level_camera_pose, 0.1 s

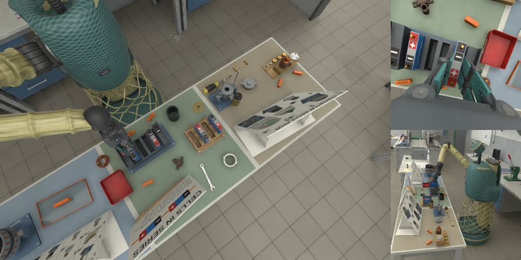R -294 817 174, 16 96 -24, -82 -1 -57, 22. Base. Camera 960, 1 95 30, 100 -1 0
R427704294516596476418499443022 B500500500

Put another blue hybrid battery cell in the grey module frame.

R427705293516596475418499443000
